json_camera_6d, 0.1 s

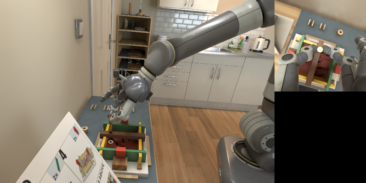R -88 86 612, -63 74 22, -24 -46 85, 11, tips 0 -19 175, 30 95 176, 0 15 177, -30 97 176. Base. Camera 488, 8 -91 -40
{"arm": {"position": [-0.088, 0.086, 0.612], "rotation": [-0.735, -0.487, -0.472, -0.241, -0.463, 0.853], "gripper": 0.011, "thumb": [0.000, -0.019, 0.175], "index": [0.030, 0.095, 0.176], "middle": [0.000, 0.015, 0.177], "ring": [-0.030, 0.097, 0.176]}, "base": [0.000, 0.000, 0.000]}

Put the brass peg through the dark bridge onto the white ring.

{"arm": {"position": [-0.090, 0.093, 0.616], "rotation": [-0.737, -0.489, -0.467, -0.241, -0.455, 0.857], "gripper": 0.000, "thumb": [0.000, 0.000, 0.167], "index": [0.030, 0.095, 0.176], "middle": [0.000, -0.014, 0.162], "ring": [-0.030, 0.097, 0.176]}, "base": [0.000, 0.000, 0.000]}
